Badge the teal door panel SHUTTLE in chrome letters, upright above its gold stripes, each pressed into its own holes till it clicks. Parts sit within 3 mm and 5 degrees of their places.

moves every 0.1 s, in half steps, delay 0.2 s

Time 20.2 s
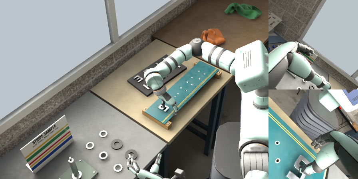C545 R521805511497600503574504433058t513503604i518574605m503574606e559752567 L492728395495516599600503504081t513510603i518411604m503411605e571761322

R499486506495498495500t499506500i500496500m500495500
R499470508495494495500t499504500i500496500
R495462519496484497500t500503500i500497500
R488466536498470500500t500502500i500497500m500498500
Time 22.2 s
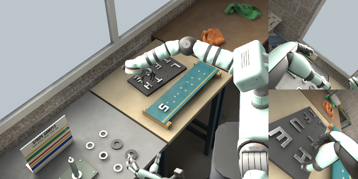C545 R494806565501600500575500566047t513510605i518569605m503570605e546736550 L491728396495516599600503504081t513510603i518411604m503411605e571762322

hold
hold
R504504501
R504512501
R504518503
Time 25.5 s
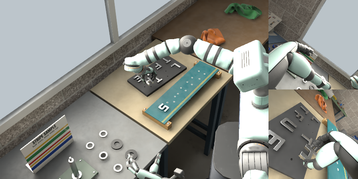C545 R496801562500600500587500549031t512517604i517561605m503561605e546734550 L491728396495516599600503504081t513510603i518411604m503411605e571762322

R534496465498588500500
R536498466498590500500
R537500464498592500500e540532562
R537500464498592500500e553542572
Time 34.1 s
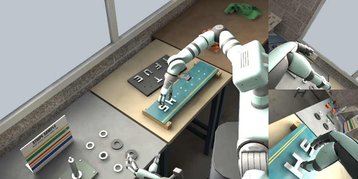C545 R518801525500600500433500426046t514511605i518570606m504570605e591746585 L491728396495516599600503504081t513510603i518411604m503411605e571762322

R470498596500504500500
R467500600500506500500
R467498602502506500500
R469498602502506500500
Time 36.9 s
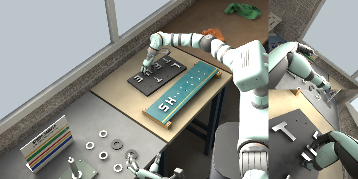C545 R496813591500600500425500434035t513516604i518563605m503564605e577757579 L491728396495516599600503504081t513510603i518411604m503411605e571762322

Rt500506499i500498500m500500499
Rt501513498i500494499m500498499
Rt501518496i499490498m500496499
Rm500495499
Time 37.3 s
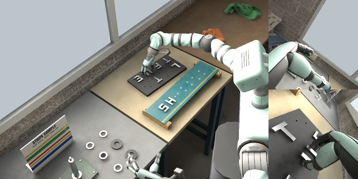C545 R496813591500600500425500434033t513516604i518562605m503562605e577757579 L491728396495516599600503504081t513510603i518411604m503411605e571762322

Ri499488497m500493498
hold
hold
R502490500
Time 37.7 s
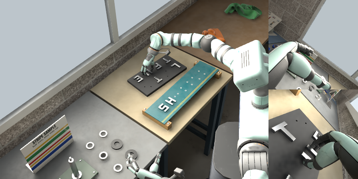C545 R496813591500600500425500434031t513518604i517562605m503562605e577757579 L491728396495516599600503504081t513510603i518411604m503411605e571762322

R502482500
R502472498
R502464498
R505460495500492502500
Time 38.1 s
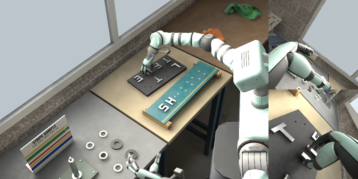C545 R496811591501600500425500434031t513518604i517561605m503562605e577756580 L491728396495516599600503504081t513510603i518411604m503411605e571762322

R510460489500482502500
R515464480500466500500
R523468471500446500500
R529480460500430500500
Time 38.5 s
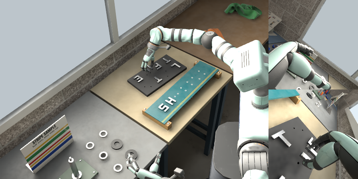C545 R498802589500600500436500423031t513518604i517561605m503562605e577751580 L491728396495516599600503504081t513510603i518411604m503411605e571762322

R534490455500418500500
R536494453500414498500
R537496451500412498500
R537498449500412498500
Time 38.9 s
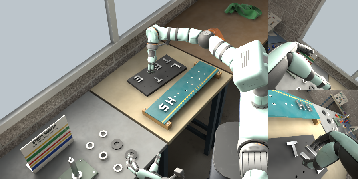C545 R503800581499600500481500402031t513518604i517561605m503562605e573749578 L491728396495516599600503504081t513510603i518411604m503411605e571762322

R537498449500412498500
R537498451500412498500
R537498451498412500500
R537498451498412500500t500516496i500489498
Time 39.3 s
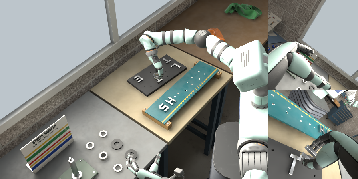C545 R511800570499600501545501411031t513518604i517561605m503562605e568745575 L491728396495516599600503504081t513510603i518411604m503411605e571762322

R539498452500412498500
R539498452500412498500
R536498453500412498500
R536498453500412500500
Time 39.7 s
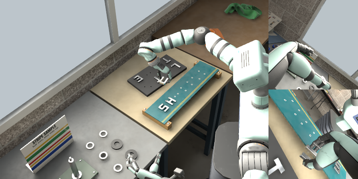C545 R519800558500600500594500466031t512518604i518561605m503562605e565737572 L491728396495516599600503504081t513510603i518411604m503411605e571762322

R536498453500414500500
R536502453500414500500
R534504455498418498500
R531506461498426498500
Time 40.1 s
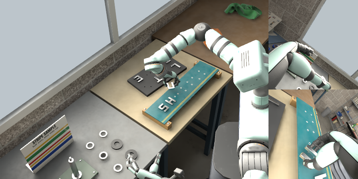C545 R526800549499600500597501524031t512518604i518561605m503562605e565732571 L491728396495516599600503504081t513510603i518411604m503411605e571762322

R526508468500438500500
R518508479500458500500
R512508490498478500500
R507506497498492500500
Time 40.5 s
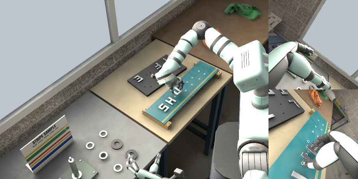C545 R532802541500600500571500570031t512518604i518561605m503562605e563728568 L491728396495516599600503504081t513510603i518411604m503411605e571762322

R504504501
hold
hold
hold
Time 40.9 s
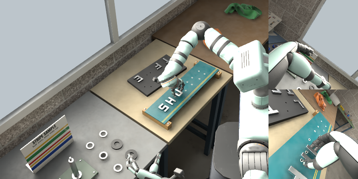C545 R533804540500600500567500574031t512518604i518561605m503562605e563728568 L491728396495516599600503504081t513510603i518411604m503411605e571762322

R502498500
R502500502
R502502502500502500500
R502502502
R502502500
R502504500
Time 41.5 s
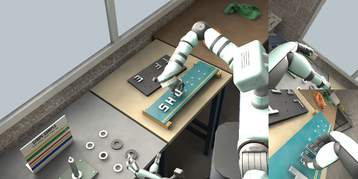C545 R532804540500600500567500574031t512518604i518561605m503562605e563728568 L491728396495516599600503504081t513510603i518411604m503411605e571762322

R502506500
R502508500
R502506502
hold
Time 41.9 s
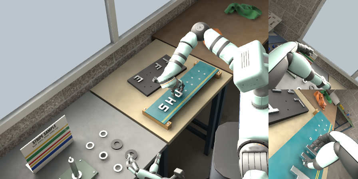C545 R532806540500600500568500574031t512518604i518561605m503562605e562729568 L491728396495516599600503504081t513510603i518411604m503411605e571762322

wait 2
Rt501508498i500495499m500497499
R502500500t501500500i500499500m500499500
Rt500499500i500501500m500501500
R502498500t500499500i500502500m500502500
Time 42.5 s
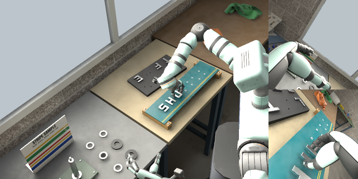C545 R532807540500600500568500574031t512518604i518561605m503562605e562730568 L491728396495516599600503504081t513510603i518411604m503411605e571762322

R502496500t500498500i500502500m500502500
R502494500t500498500i500503500m500503500
R504492501t500497500i500503500m500503500
R504488501t500497500
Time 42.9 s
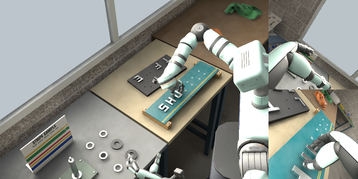C545 R532807540500600500568500574036t512515604i518564605m503564605e562730568 L491728396495516599600503504081t513510603i518411604m503411605e571762322

R502484502
R502484502t501504500i500497500m501497500
R502486500t501510500i500491500m501491500
R502490500t501512500i500488500m500488500
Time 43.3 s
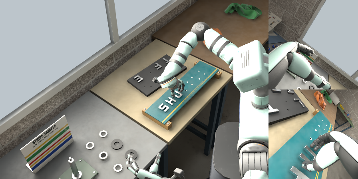C545 R532804540500600500568500574042t512512604i518566605m503567605e563728568 L491728396495516599600503504081t513510603i518411604m503411605e571762322

R504492501t500503500i500496500m500497500
R504494501t500505499i500497499m500499499
R504496501500498500500t499500500i500498500m500497500
R504496499t500503500i500496500
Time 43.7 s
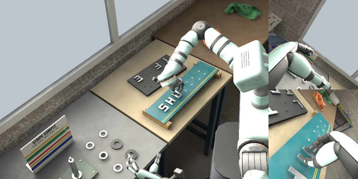C545 R532803540500600500568500574022t513522604i518557605m503557605e563727568 L491728396495516599600503504081t513510603i518411604m503411605e571762322

R504498499t500503500m500496500
R504500501t500504499m500499499
R504502501t501510498i500494499m500497499
R502504500t500499500i500501500m500500501
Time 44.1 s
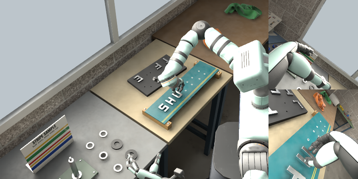C545 R533802540501600500567500574017t513524604i518554605m503554605e563727568 L491728396495516599600503504081t513510603i518411604m503411605e571762322

R502506500t500503499i500497499m500498500
R502510500t499496502i500502501m500500501
R502514500t500502500i500498500m500499500
R504516503t501509498i500494499m500497499
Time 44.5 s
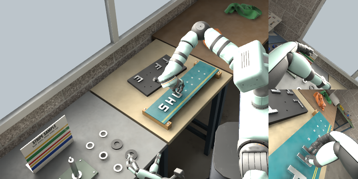C545 R533804540501600500567500574012t513528603i518551605m503553605e563728568 L491728396495516599600503504081t513510603i518411604m503411605e571762322

R504524503500498500500t500497501i500502501m500500501
R502528502t499496501i500503501m500501501
Rt499493502i500504501
R500530502t499492502i500505501
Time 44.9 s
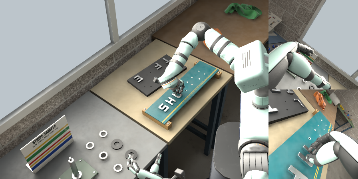C545 R533805540500600501567500574007t513531603i518550605m504551605e562729568 L492728395495516599600503504081t513510603i518411604m503411605e571762322

Rt499491502m500503501
Rt499489503i499505502
R502526502t498485502i499508502m500506502
R502518502t498483502i499509502
R502508502t498481502i499510502m500507502
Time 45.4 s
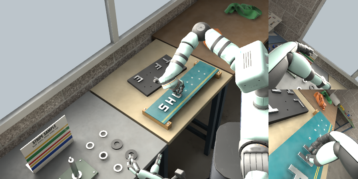C545 R533805540499600501567500575007t513532603i518551604m504552604e562729568 L492728395495516599600503504081t513510603i518411604m503411605e571762322

R502490502498502500500t499482502i500511502m500507502
R501474504498506500500t499484502i500511502m500506502
R501464508500518500500t501502500i500503500m500501500
R498464512500534500500t501509499i500496499m500498499
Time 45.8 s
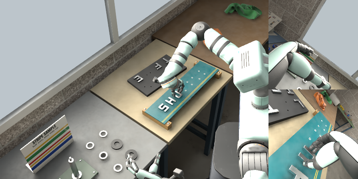C545 R533804540500600500567500574032t512515605i517560606m503558606e562728568 L491728396495516599600503504081t513510603i518411604m503411605e571762322

R490478521500552500500i501494499m500497499
R483492528500568500500t500506500
R480498533500578500500
R480500535500582500500i500499500m500499500
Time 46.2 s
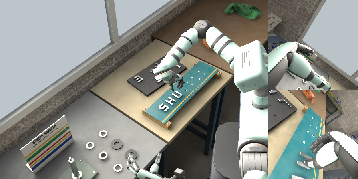C545 R531798543500600500587500549024t513521604i518557605m504557605e565726569 L491727395495516599600503504081t513510603i518411604m503411605e571762322

R482498535500584500500
R482498534500584500500
R482498534500584502500
R480498535502584502500
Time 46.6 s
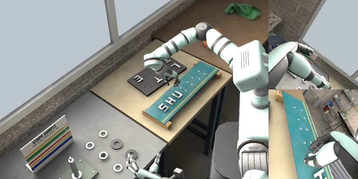C545 R526798551501600500599499488021t512523605i518556605m504556605e567732572 L491728396495516599600503504081t513510603i518411604m503411605e571762322

R480500535500584500500
R480500533500584500500
R480498533502584500500
R482498534500584502500
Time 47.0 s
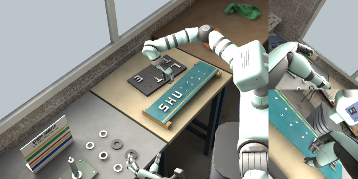C545 R521798558501600500571499430020t512523605i518556605m504556605e571739577 L491728396495516599600503504081t513510603i518411604m503411605e571762322

R482498534500584502500
R480498533500584500500
R480500533500584500500
R480502533502584502500
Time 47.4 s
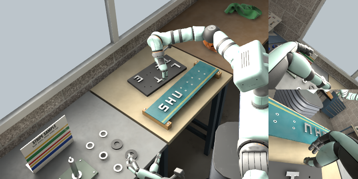C545 R516798566500600500514500401020t512523605i518556605m504556605e580744581 L491728396495516599600503504081t513510603i518411604m503411605e571762322

R481510531502582502500
R483518530500580500500
R486524524500566502500
R489526518502550502500
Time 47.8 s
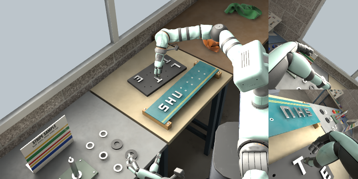C545 R511800573501600500453500412020t512523605i518556605m504556605e590745585 L491728396495516599600503504081t513510603i518411604m503411605e571762322

R494522511502532500500
R497514504500516500500
R500506500
hold
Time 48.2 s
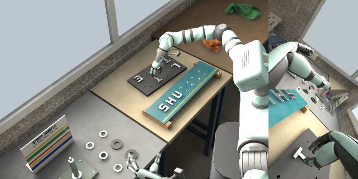C545 R509805577501600500426500433020t512523605i518556605m504556605e595746586 L491728396495516599600503504081t513510603i518411604m503411605e571762322

hold
hold
R502504498
R502510498
R502516498
